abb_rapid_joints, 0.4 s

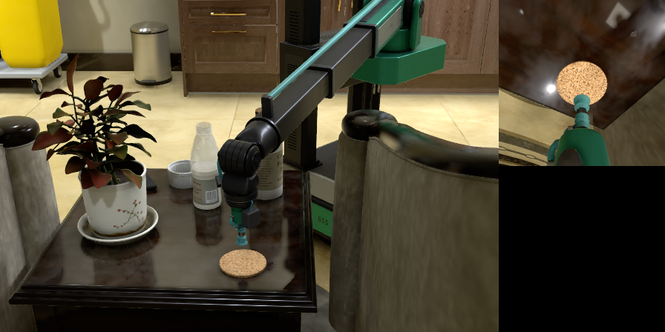R joints 69 84 291 279 0 -84 -69, 425 -974 519, 0 0 -100, 0 100 0, 40. Torso joints 326. Camera 1272 -1681 1202, -69 59 -42, 66 75 -2
MoveAbsJ [68.9,83.8,291.3,278.9,0.0,-83.9,-69.0], vmax, fine, tool0;
g_MoveTo 40.0;
Set_torso [325.5];

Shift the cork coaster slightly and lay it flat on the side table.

MoveAbsJ [68.9,83.3,291.9,279.5,0.0,-83.3,-69.0], vmax, fine, tool0;
